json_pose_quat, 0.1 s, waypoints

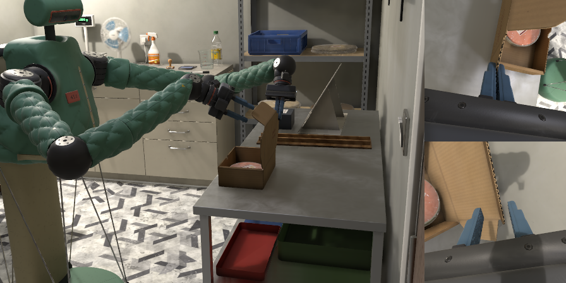R 852 -85 255, 85 27 -46, 47 0 88, 40. L 915 143 188, -2 -57 -82, -100 -1 4, 2. Base. Camera 1244 -1705 666, -29 91 -29, 95 29 -4
{"right": {"position": [0.852, -0.085, 0.255], "rotation": [0.278, 0.552, 0.651, 0.440], "gripper": 0.040}, "left": {"position": [0.915, 0.143, 0.188], "rotation": [0.223, 0.682, -0.667, 0.201], "gripper": 0.002}, "base": [0.000, 0.000, 0.000]}

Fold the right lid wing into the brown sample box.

{"right": {"position": [0.849, -0.092, 0.275], "rotation": [0.217, 0.587, 0.673, 0.395]}, "left": {"position": [0.914, 0.143, 0.188], "rotation": [0.227, 0.681, -0.666, 0.202], "gripper": 0.000}, "base": [0.000, 0.000, 0.001]}
